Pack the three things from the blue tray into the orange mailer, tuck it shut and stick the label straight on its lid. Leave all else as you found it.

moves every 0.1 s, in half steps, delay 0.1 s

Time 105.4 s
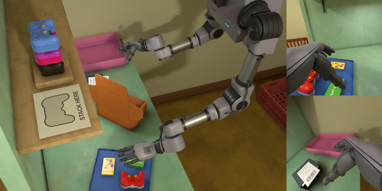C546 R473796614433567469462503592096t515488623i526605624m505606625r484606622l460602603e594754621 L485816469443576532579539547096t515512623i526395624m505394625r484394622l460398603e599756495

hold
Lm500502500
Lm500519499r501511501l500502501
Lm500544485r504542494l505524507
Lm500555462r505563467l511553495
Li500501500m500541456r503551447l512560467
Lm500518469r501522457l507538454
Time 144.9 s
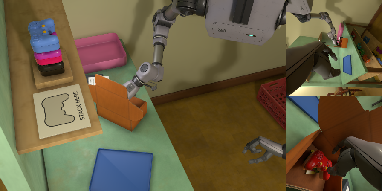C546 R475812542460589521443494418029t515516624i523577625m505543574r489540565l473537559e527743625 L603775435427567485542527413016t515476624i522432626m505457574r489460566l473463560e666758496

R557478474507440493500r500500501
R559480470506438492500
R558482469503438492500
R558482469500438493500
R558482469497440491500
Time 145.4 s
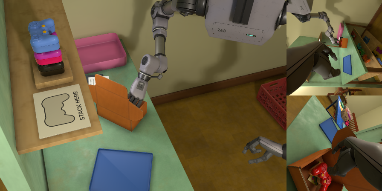C546 R490806534458591503495501400029t515516624i523577625m505543574r489540566l473537559e524735631 L603775435427567485542527413016t515476624i522432626m505457574r489460566l473463560e666758496

R559482467494440491500
R555484465491442492500
R552484463488446492500
R549484461487448494500
R547486457487448494500
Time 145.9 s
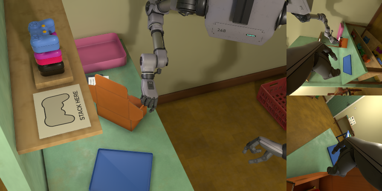C546 R505801524470592477546493412029t515516624i523577625m505543574r489540566l473537559e516730632 L603776435427567485542527413016t515476624i522432626m505457574r489460566l473463560e666758496

R544484453489448495500
R545480448488446497500
R548476448488442497500
R549470446489440495500
R545464448490440493500
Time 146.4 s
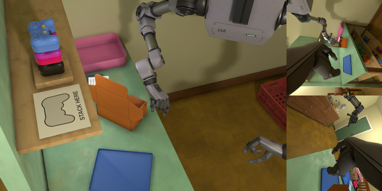C546 R519796511489589456583483446029t515516624i523577625m505543574r489540566l473537559e504732622 L603776435428567485542527413016t515476624i522432626m505457574r489460566l473463560e666758496

R547458450490438493500
R542452456489438495500
R542450461487440494500
R538448466486442493500
R533452469485448494500
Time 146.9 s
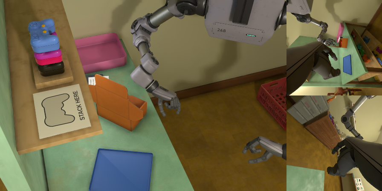C546 R532783499520583449597476500029t515516624i523577625m505543574r489540566l473537559e498743603 L603776435427567485542527413016t515476624i522432626m505457574r489460566l473463560e666758496

R527458475485456494500
R521468480487466494500
R512482489492482497500
hold
hold
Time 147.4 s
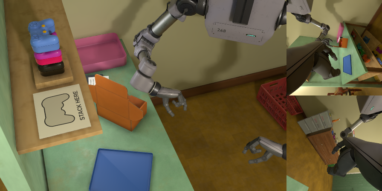C546 R539775494539576448591475532029t515516624i523577625m505543574r489540566l473537559e501752588 L603775435427567485542527413016t515476624i522432626m505457574r489460566l473463560e666758496

hold
hold
B499496499
B496488498
B492478496
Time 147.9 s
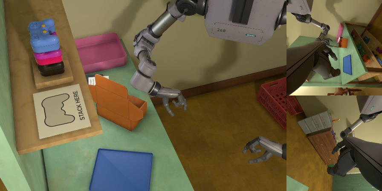C546 R538775494539576448591475532029t515516624i523577625m505543574r489540566l473537559e501752588 L602775436428567485542527413016t515476624i522432626m505457574r489460566l473463560e666758496

B489470495
B487462494
B485455493
B483449492
B480444490
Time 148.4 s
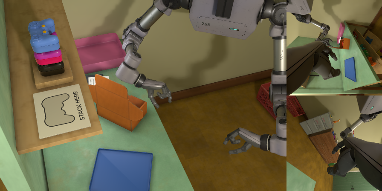C546 R520775508538576448592475529029t515516624i523577625m505543574r489540566l473537559e487752601 L583775448427567487540527412016t515476624i522432626m505457574r489460566l473463560e650758506

B479439490
B477435489
B477434489
B477435489
B478436489
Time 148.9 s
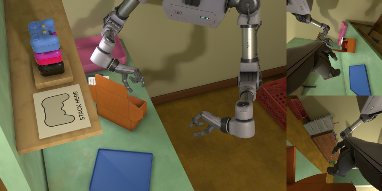C546 R489775534535576446593475526029t515516624i523577625m505543574r489540566l473537559e461752627 L549776471427567490537527411016t515476624i522432626m505457574r489460566l473463560e620758525

B479438490
B479440490
B480443491
B482448491
B484454492
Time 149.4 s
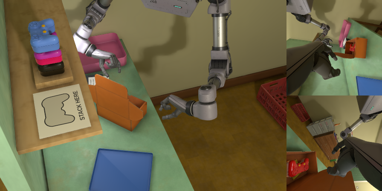C546 R461775559533577445594475522029t515516624i523577625m505543574r489540566l473537559e435752653 L518776494426567493533527410016t515476624i522432626m505457574r489460566l473463560e590758546

B487461494
B490470495
B493479496
B495487498
hold
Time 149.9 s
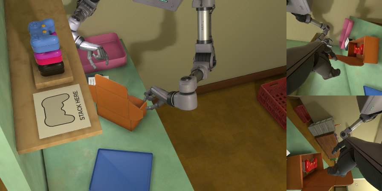C546 R446775573532576444595475520029t515516624i523577625m505543574r489540566l473537559e421752669 L502776507426567494531527409016t515476624i522432626m505457574r489460566l473463560e574758558

hold
hold
hold
hold
hold
